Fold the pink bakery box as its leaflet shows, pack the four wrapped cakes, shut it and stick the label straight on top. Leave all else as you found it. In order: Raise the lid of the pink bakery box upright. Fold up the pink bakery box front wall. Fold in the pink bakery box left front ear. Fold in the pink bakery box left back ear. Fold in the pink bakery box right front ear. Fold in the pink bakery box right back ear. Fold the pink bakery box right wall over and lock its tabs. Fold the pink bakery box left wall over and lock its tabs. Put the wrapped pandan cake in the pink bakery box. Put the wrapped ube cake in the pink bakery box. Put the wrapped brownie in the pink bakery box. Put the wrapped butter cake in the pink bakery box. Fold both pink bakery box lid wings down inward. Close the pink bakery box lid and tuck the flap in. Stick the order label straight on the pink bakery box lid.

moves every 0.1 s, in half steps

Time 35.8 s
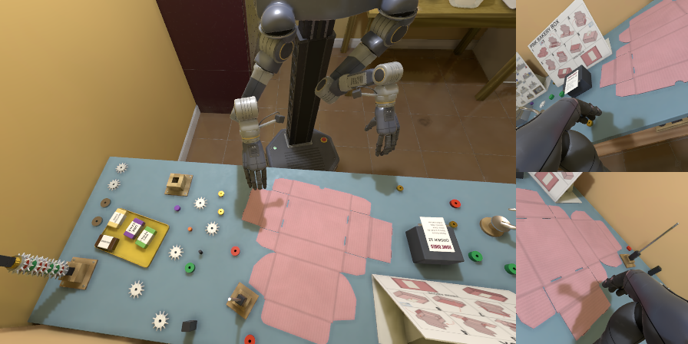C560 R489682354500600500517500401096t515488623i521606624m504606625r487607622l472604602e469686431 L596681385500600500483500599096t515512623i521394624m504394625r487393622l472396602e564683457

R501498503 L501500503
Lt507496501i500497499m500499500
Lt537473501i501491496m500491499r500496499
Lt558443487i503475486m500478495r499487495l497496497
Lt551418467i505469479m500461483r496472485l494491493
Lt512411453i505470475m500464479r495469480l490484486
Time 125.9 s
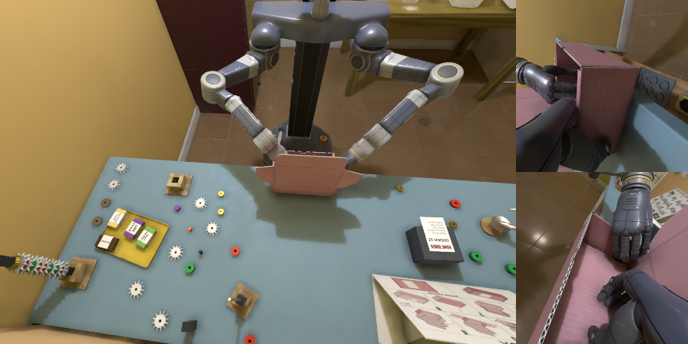C560 R522714368500600499595500468038t514522624i521576625m504575625r487575622l472578610e445650430 L561711355491574434595488473004t516459622i521439625m504442624r488444621l473443609e650645421

L503532499t501487495i500510497
L503536499i500510497r500501500
L503540499
Lt502487495m500502500
Lr500501500
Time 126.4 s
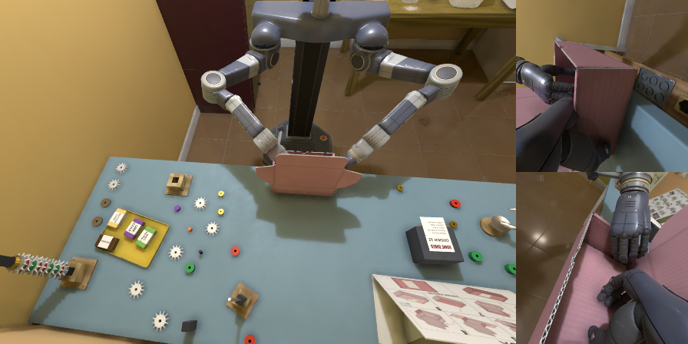C560 R522714368500600499595500468038t514522624i521576625m504575625r487575622l472578610e445650430 L561712355491575434596488473004t514461623i521440625m504442624r488445621l473443609e650647420

Lm500501500
Lt503487496
hold
L506518499
L506504499
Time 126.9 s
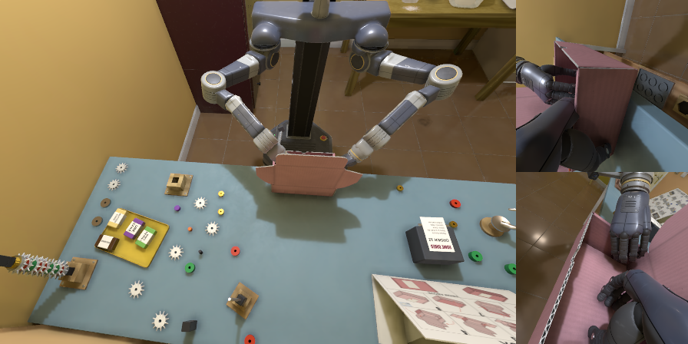C560 R522714368500600499595500468038t514522624i521576625m504575625r487575622l472578610e445650430 L561712355491576435595488473005t514461623i521440625m504442624r488445621l473443609e650647420

L503504499
L503504499
Le498494499
hold
Lt500488496m500502499r500501499
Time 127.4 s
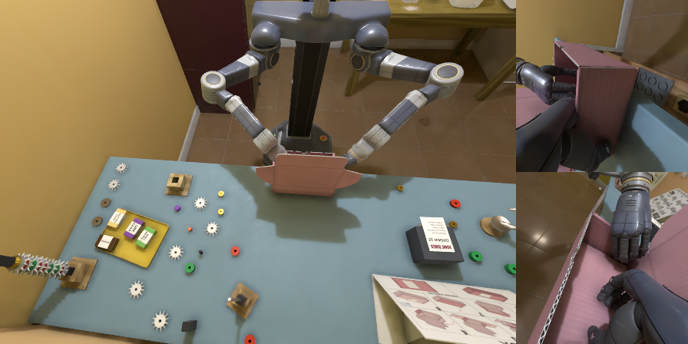C560 R523714368500600500595500468038t515522624i521576625m504575625r487575622l472578610e445650430 L561712355491575434595487473005t516461623i521440625m504442624r487445621l473443609e650645420

R495512504 Lt500485494i499511496m500503499
R496494502 L503502499t501479491i499515495m500505498r500502499
R496472502500500500500 L501496498t502478490i499515494
R498438503498502499500t500498500e497464508 Lt502477490i499517494m500506498l500501500
R498414506498504499500t500497500i500502500m500502500r500502500l500502500e497452512 Lt501480492i499515495m500505498
R499406509499504497500t500496500r500503500e498452513 L493498500t500485494i500512496m500504499
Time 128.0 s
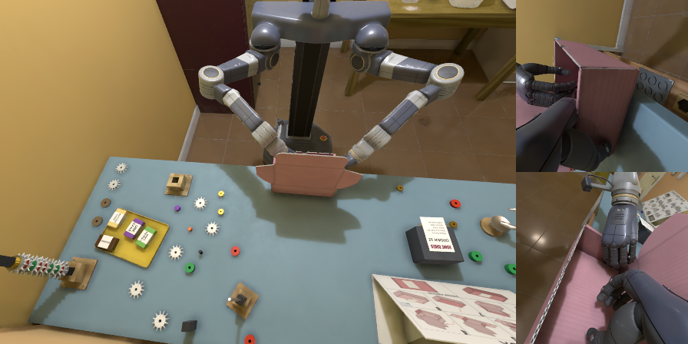C560 R522703368500600499594499466041t515519624i521575625m504575625r487576622l472578610e444643432 L561711354491575435595487473004t515460623i520440625m504443624r487446621l473444609e650645420

R489412512501508496500t500495500i500504500m500504500r500504500l500503500e491460521 L482498491
R460428524497516493500e460492545 L466500479
R429446534495524489500t500497500i500503500m500503500r500503500l500503500e431532571 L448500470
R398462540493532486500e419554595 L435500464
R382474539491534484500t500498500i500502500m500502500r500502500l500503500 L430500460498502499500
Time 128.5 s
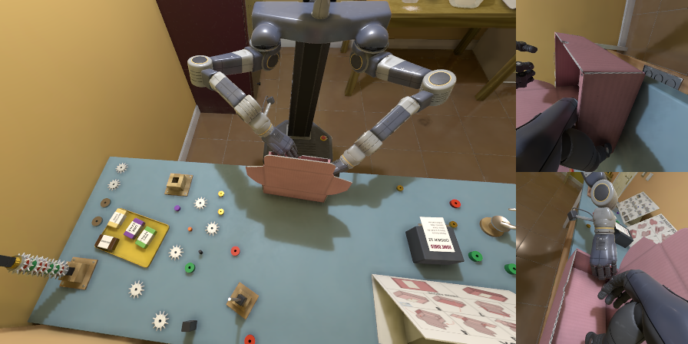C560 R508685375508600495586490450051t515514624i521580625m504580625r487581622l472582610e431644448 L550711347491575435595487472004t515461623i522441625m504443625r487445621l473444609e640646413

R385484531492530487500 L435498461t501481492i499512496m500504498
R392490521492526490500t500497500i500503500m500502500r500502500l500502500e464528594 L442498464t500482493
R393494515494524491500i500502500r500502500e475524584 L450500467500500500500t500483493i499511496
R391494511494522491500t501497500i500502500m500502500r500503500l501502500e484530571 L452498471
R389496508494520494500r500502500e490530558 L454498472
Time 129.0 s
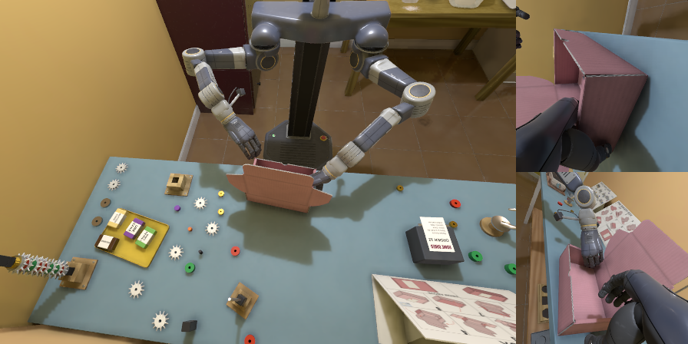C560 R476681380516597484569477431057t515511624i521583625m504582625r487583622l472586610e421653475 L534711336491575435595486471004t514462624i521441625m504443624r487445621l473444609e624650404

R387496506493518496500t500498500i500502500m500502500r500502500l500502500e495528547 L454500472t501481492m501504498
R386496501493518496500t500499500e497522537 L457498471t501483493m501503498r501501500
R384498497495516497500t500498500i500502500m500502500r500502500e498522521 L457498474t501481492m501504498r501502500e444518487
R382496493495512497500e501518503 L459498475t500483493m500503498e442514490
R390498491497510498500t500499500e500510493 L462498477e446512490
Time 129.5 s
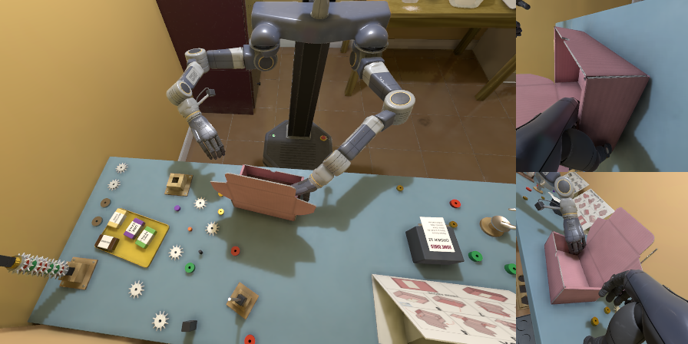C560 R443680379518595475556470423061t515508624i521585625m504585625r487586622l472588610e420660485 L521711328491575435595486471004t514462624i521441625m505443624r488445622l473444609e608654400

R434500494498506499500 L478498486t501481492m500504498r500503499e466514497
Re500500493 L495498497499502502500t501483493i499510497m500504499e487506498
Le498502499
hold
hold
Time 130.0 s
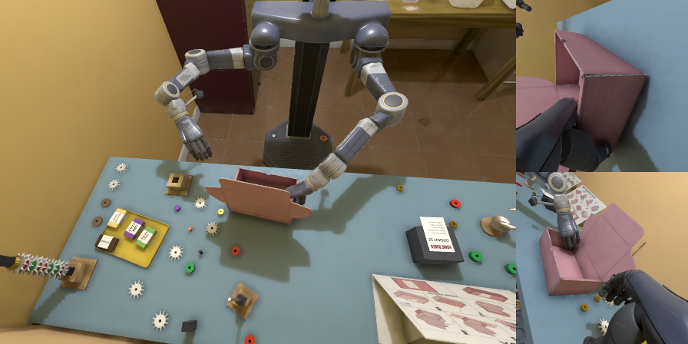C560 R435680378518595474554469422062t515508624i521585625m504585625r487586622l472588610e420660484 L518711326490575435595487470004t514462624i521441626m504443625r487445622l473444609e604656400

hold
hold
hold
L503496502
hold
L503498502
